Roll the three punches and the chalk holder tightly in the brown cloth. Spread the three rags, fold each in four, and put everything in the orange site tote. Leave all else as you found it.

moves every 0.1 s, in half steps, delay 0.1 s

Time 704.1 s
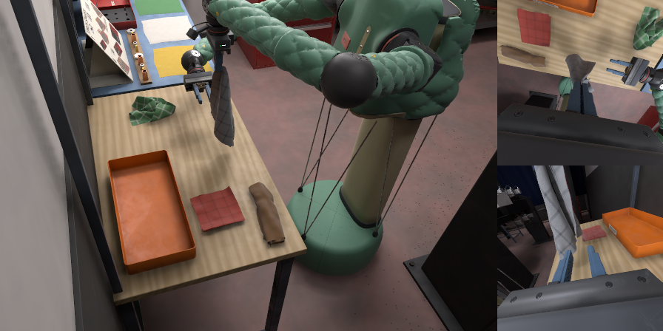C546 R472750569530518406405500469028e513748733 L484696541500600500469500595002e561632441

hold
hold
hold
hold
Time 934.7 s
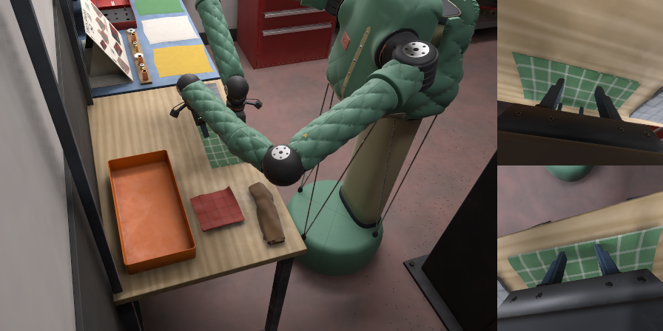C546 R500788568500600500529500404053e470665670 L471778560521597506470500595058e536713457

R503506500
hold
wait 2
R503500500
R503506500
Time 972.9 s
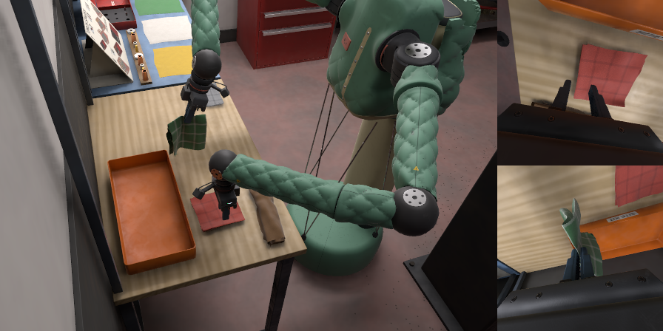C546 R459736522469595491528500404004e478632644 L492774459500600501469499595034e607697408

R478492456499504501500
R479494454
R479494457499502501500
R478496459499502501500
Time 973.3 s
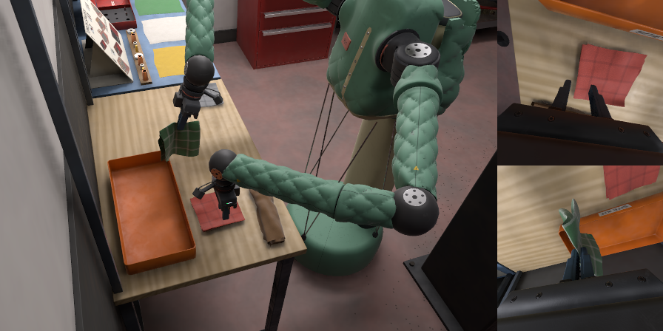C546 R454735513469595492525500403004e478635636 L492774459500600501469499595034e607697408

R477496460499504501500
R476500457
R476500457499502499500
R478502459499502499500
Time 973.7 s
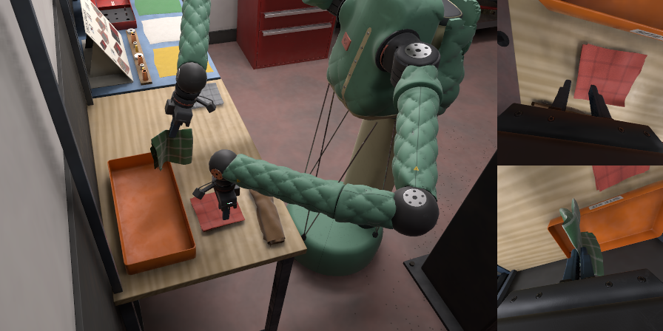C546 R448735503468595492523500403004e478638627 L492774459500600501469499595034e607697408

R477502460499502501500
R477504460499502501500e506532436
R475502459499504501500e508534437
R476500457
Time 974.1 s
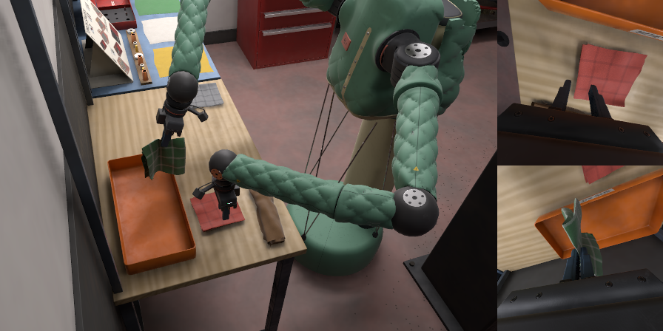C546 R443736494469595493522500402004e479642618 L492774459500600501469500595034e607697408

R476502457
R477504460499502501500
R475506462
R478510464499502501500
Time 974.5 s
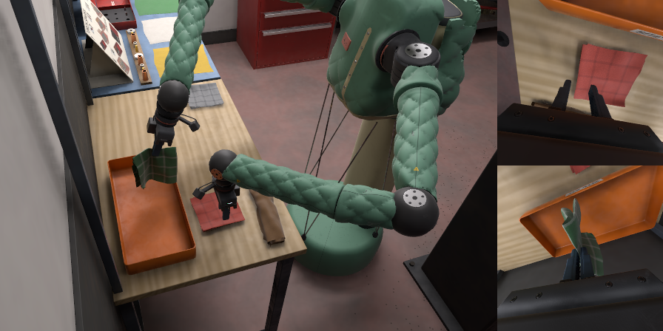C546 R438738485469595493520500402004e480647609 L492774459500600501469499595034e607697408

R483518468
R486530474
R487536478
R490538481
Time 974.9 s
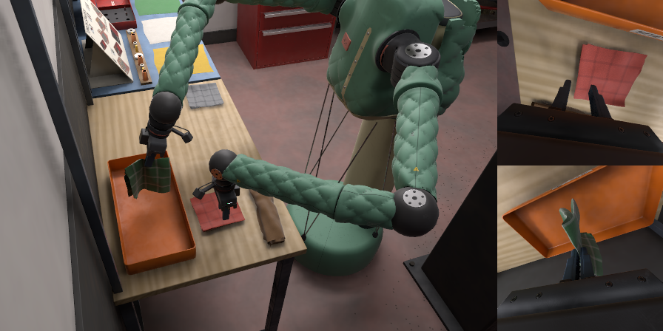C546 R433742477468595493519499402004e482654600 L492774459500600501469499595034e607697408

R492532485
R497522489
R497510495
R500500500
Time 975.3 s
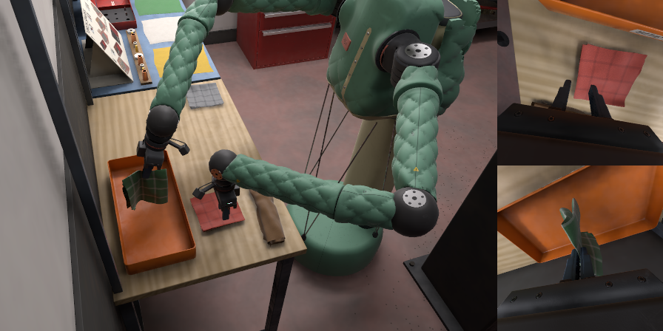C546 R431750473468595493519500402004e483660595 L492774459500600501469499595034e606696408

R503498503500502500500
hold
hold
R500496503
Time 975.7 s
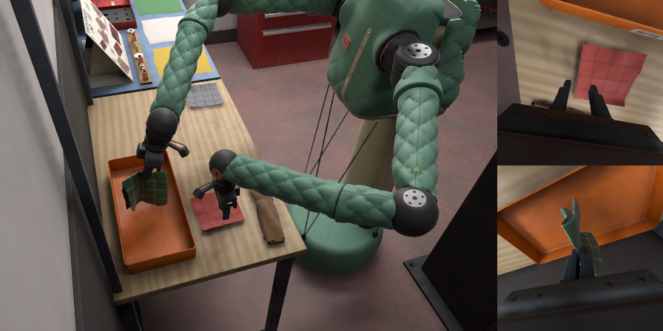C546 R431750473468595494518500402004e483661595 L492774459500600500469499595034e607696408

hold
hold
hold
hold
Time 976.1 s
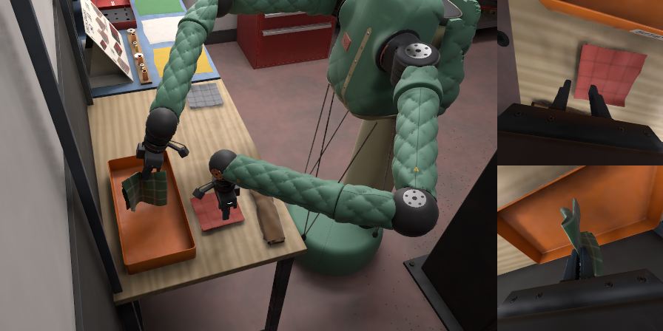C546 R431751473468595494518500402004e483661595 L492774459500600501469499595034e607697408

hold
R502498504
R500500506
R499506513499500499500
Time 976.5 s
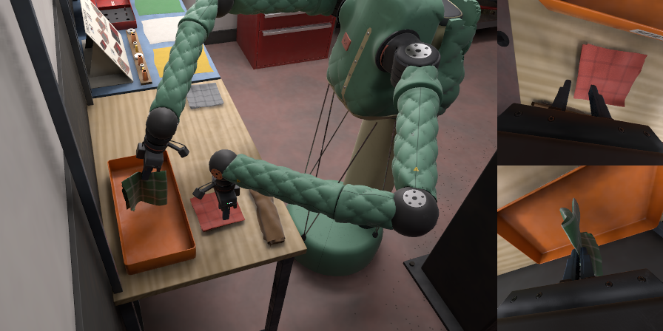C546 R431751473468595494518500402004e483661595 L492774459500600501469499595034e607696408

R498512517497500500500
R495518520496500499500
R495520520
R495518520496500499500
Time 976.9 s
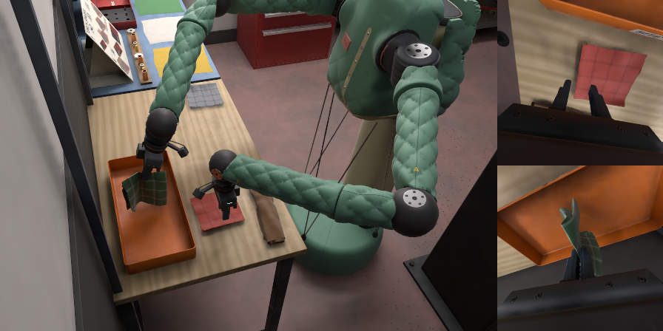C546 R430754475469595492519498402004e481662597 L492774459500600501469499595034e606696408

R497516521
R494512524497500500500
R496510526496500499500
R494510527494500500500e493520507
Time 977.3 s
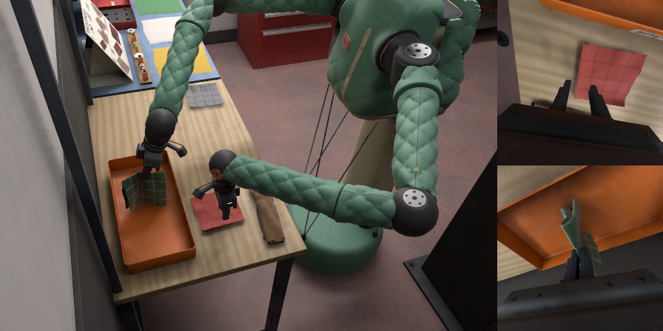C546 R429758479469595490519496402004e479664602 L492774459500600501469499595034e607696408

R494512527494500500500
R494510524496500499500
R496512526496500499500
R494514524496500499500
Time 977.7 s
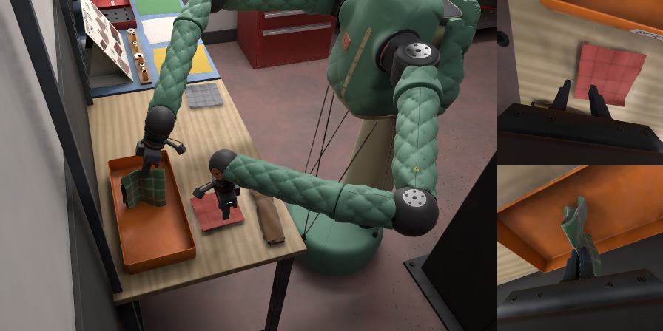C546 R427761484469594487519493402004e477664607 L492774459500600501469499595034e607696408

R493516526496500499500
R494514524496500499500
R496514523494500500500
R496516523494500500500
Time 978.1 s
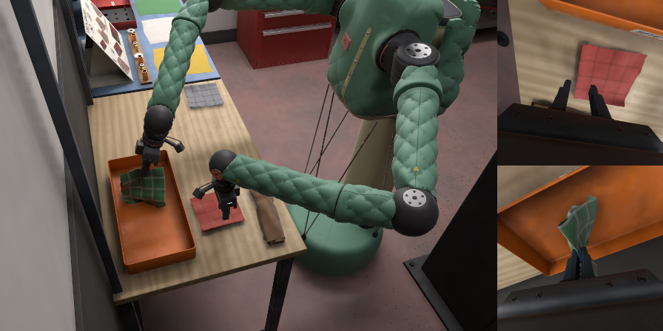C546 R426765489470594484519490402004e475666612 L492774459500600501469499595034e607696408

R496516523496500499500
R496516523496500499500
R496516523496500499500
R496516523494500500500
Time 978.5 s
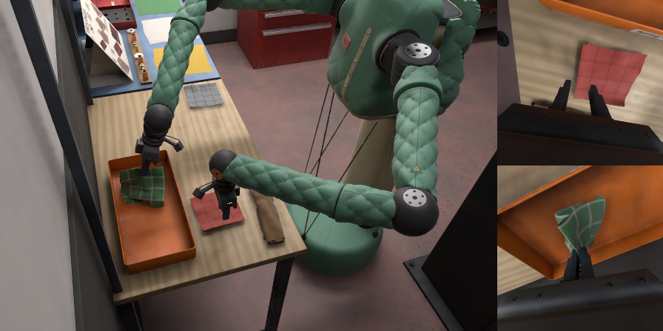C546 R424769493471594481519486403004e473668617 L492774459500600501469499595034e607696408

R496516523494500500500
R496516523496500499500
R496518523496500499500
R496518523496500499500
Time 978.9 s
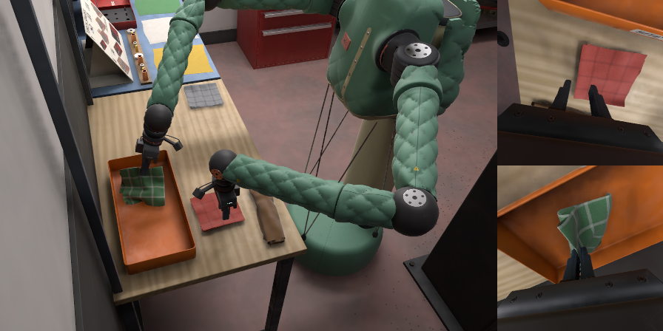C546 R423773497471593478519483403004e472670622 L492774459500600501469499595034e607696408

R496518523496500499500
R494516522496500499500
R495518520494500500500
R496518523494500500500
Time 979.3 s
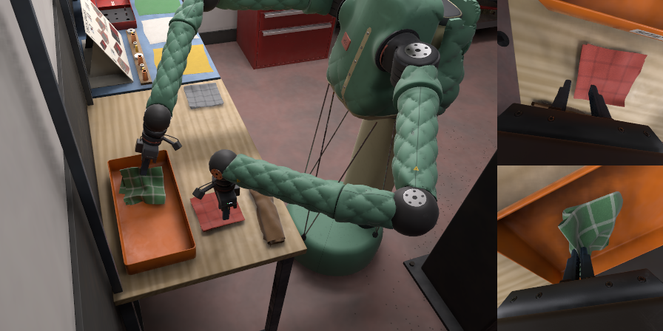C546 R422777501472593476519480404004e470673627 L492774459500600501469499595034e607697408

R496516523494500500500e497526506
R496514523496500499500
R497514521496500499500
R496516523494500497500
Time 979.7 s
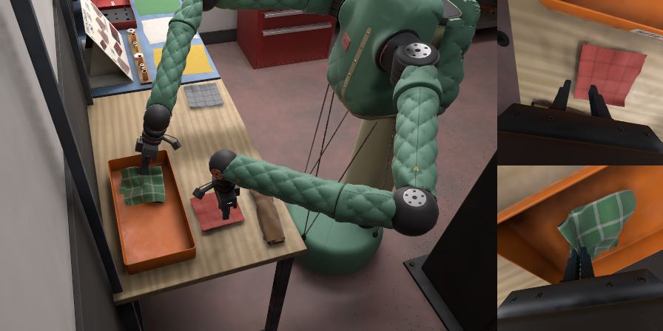C546 R420781506472592472519477405004e470674631 L492774459500600501469499595034e607697408

R494516524
R496516523496500499500
R497512519
R498508514497500500500
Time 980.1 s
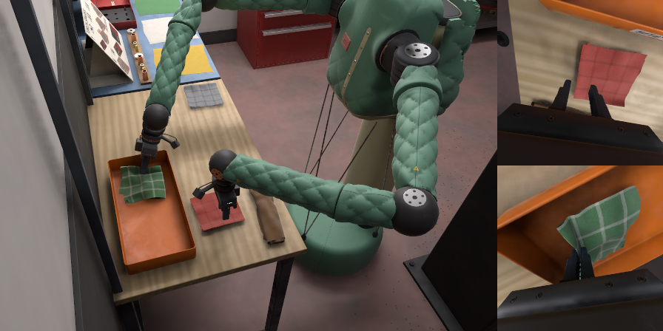C546 R419785510473591470518474405004e469677636 L492774459500600501469499595034e607697408

R499502510497500500500
hold
hold
hold
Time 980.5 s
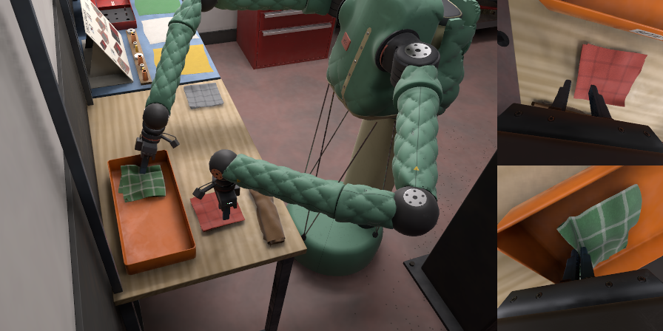C546 R418787512473591468518472406004e468679638 L492774459500600501469499595034e607697408

hold
R501496501
R503490500504502501500
R505476497507502501500
R507464493509500502500
R507454493510500504500
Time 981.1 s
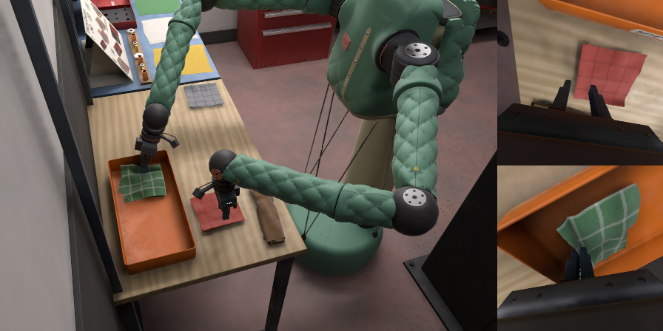C546 R419785511473592471518475405004e469677636 L492774459500600501469500595034e607697408

R508452491513500504500
R507452493511500502500
R504452496510500501500e508482464
R501452501509502502500
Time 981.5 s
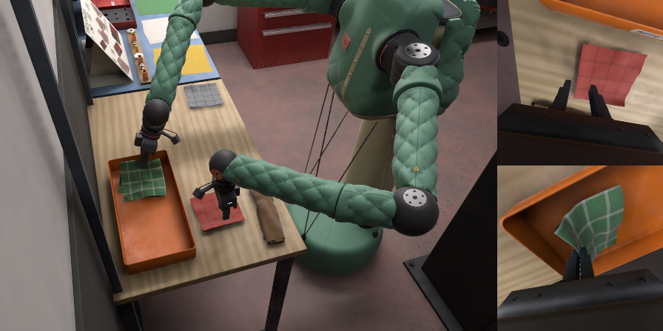C546 R420776509471593478518483403004e470670632 L492774459500600501469499595034e607697408

R503448500509502502500
R503450500509500502500
R501448499509500502500
R503448500507500501500
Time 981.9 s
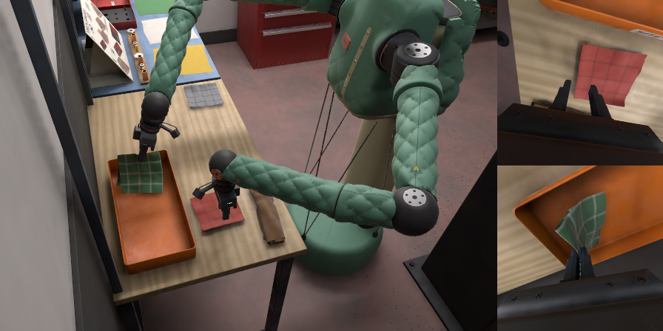C546 R420767508469594484518489402004e471663629 L492774459500600501469499595034e607696408

R503452503507500501500
R499450507507500501500
R499450510506500500500
R498450514504500501500
